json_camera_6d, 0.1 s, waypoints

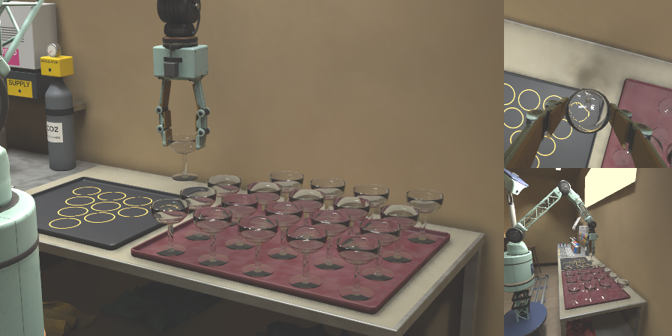R -178 -77 2139, 1 96 26, 91 10 -40, 84. Base. Camera 1459, 1 -96 -27
{"arm": {"position": [-0.178, -0.077, 2.139], "rotation": [0.414, -0.245, 0.877, 0.910, 0.099, -0.402], "gripper": 0.084}, "base": [0.000, 0.000, 0.000]}

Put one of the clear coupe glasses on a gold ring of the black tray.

{"arm": {"position": [-0.233, -0.083, 2.155], "rotation": [0.416, -0.243, 0.876, 0.909, 0.117, -0.399], "gripper": 0.076}, "base": [0.000, 0.000, 0.000]}
